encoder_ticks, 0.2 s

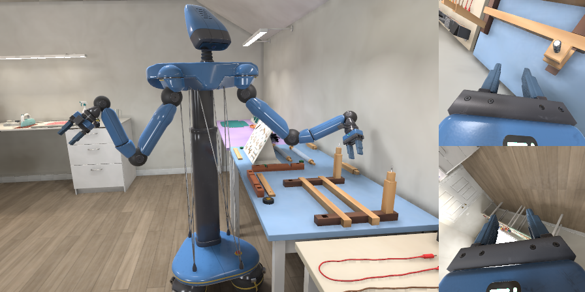R joints 81 29 132 1 -111 -57, 166 -725 1136, 13 -75 -65, 44 63 -64, 60. L joints 59 40 78 45 -107 50, 504 624 987, 60 -31 -74, -79 -12 -60, 46. Torso joints 630. Base. Camera 1592 -437 1371, -93 29 -23, 31 95 -3
2966,2374,3550,2056,786,1395,60,2716,2499,2934,2556,826,2615,46,630,0,0,2048

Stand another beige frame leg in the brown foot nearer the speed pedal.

2966,2374,3550,2056,786,1395,60,2762,2503,2909,2555,819,2664,46,630,0,0,2048
